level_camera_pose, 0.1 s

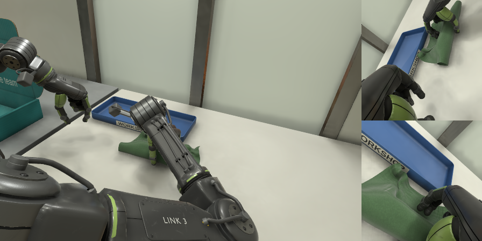R -33 484 599, 0 100 0, 36 0 93, 59, tips 15 9 125, 24 82 125, 6 83 125, -10 40 66, -21 39 59. L -282 404 637, 0 100 1, -93 0 -36, 18, tips 15 -24 124, 15 -70 125, 7 -44 74, -10 -40 66, -21 -39 60. Base. Camera 499, 3 52 85, 100 -6 0
R492621400500600500536500593059t500500500i500500500m500500500r500500500l500500500 L430601409500600501407500464018t500500500i500500500m500500500r500500500l500500500 B500500500

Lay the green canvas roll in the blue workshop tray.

R492621400500600500536500593041t500509500i500488500m500488500l499500500
